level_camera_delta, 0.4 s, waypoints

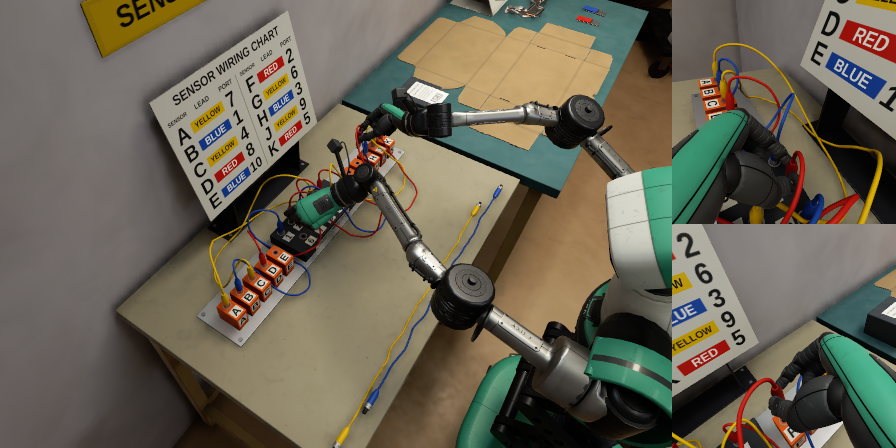R 77 757 890, -71 70 -2, -2 0 100, 2, tips 16 35 124, 17 59 125, 7 45 63, -10 43 56, -22 42 51. L -92 871 741, -51 74 43, 69 6 73, 2, tips 16 -35 124, 16 -58 127, 7 -45 63, -10 -43 56, -22 -42 51. Base. Camera 1805, 1 78 63, 100 -2 0

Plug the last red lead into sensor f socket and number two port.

R500500500500500500498t502511497i501491497m500500500r500500500l500500500 L500506500500500500498t501489497i502514495r500500501l500500500
